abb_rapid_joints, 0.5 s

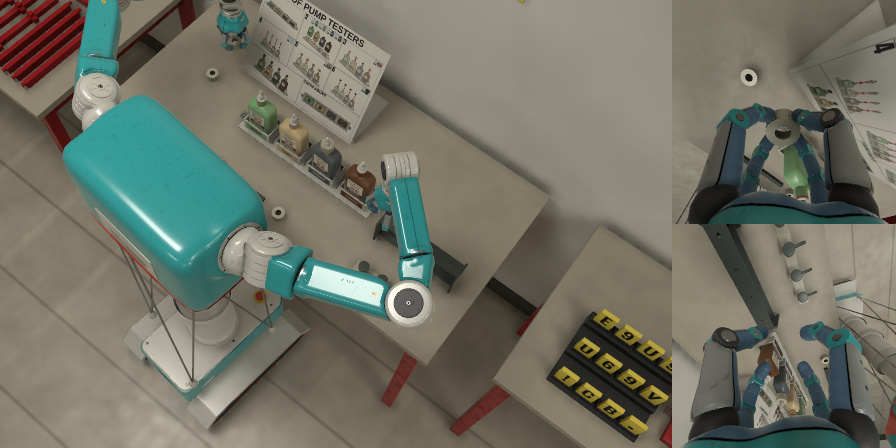R joints 63 89 -44 124 104 -96 -67, 356 -357 281, 1 1 -100, -49 87 0, 50, tips 0 -32 123, 32 0 123, 0 32 123, -32 0 123. L joints 76 66 -74 93 -87 83 54, 496 331 175, 0 1 -100, 98 21 0, 30, tips 0 20 123, 22 0 123, 0 -23 123, -21 0 123. Torso joints 476. Base. Camera -311 -728 1796, 33 26 -91, 69 -72 4
T_ROB_R: MoveAbsJ [62.6,88.8,-44.3,123.9,104.1,-96.2,-67.0], vmax, fine, tool0;
T_ROB_R: g_MoveTo 50.3;
T_ROB_R: Set_thumb [0.0,-31.8,123.2];
T_ROB_R: Set_index [31.8,0.0,123.2];
T_ROB_R: Set_middle [0.0,31.9,123.1];
T_ROB_R: Set_ring [-31.9,0.0,123.0];
T_ROB_L: MoveAbsJ [75.6,66.2,-74.1,92.9,-87.3,83.5,54.3], vmax, fine, tool0;
T_ROB_L: g_MoveTo 29.6;
T_ROB_L: Set_thumb [0.0,20.5,122.6];
T_ROB_L: Set_index [21.9,0.0,122.8];
T_ROB_L: Set_middle [0.0,-22.5,122.5];
T_ROB_L: Set_ring [-21.0,0.0,122.8];
Set_torso [475.8];
Set_base [0.0,0.0,0.0];

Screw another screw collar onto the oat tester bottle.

T_ROB_R: MoveAbsJ [62.8,88.9,-44.2,123.9,104.3,-96.3,-67.1], vmax, fine, tool0;
T_ROB_R: g_MoveTo 50.4;
T_ROB_R: Set_thumb [0.0,-31.9,123.0];
T_ROB_R: Set_index [31.9,0.0,123.1];
T_ROB_R: Set_middle [0.0,32.3,123.2];
T_ROB_R: Set_ring [-32.8,0.0,122.9];
T_ROB_L: MoveAbsJ [85.6,54.6,-75.2,99.1,-84.0,87.5,105.7], vmax, fine, tool0;
T_ROB_L: g_MoveTo 14.6;
T_ROB_L: Set_thumb [0.0,9.7,117.7];
T_ROB_L: Set_index [5.6,0.0,115.3];
T_ROB_L: Set_middle [0.0,-7.4,115.6];
T_ROB_L: Set_ring [-4.7,0.0,115.6];
Set_torso [474.3];
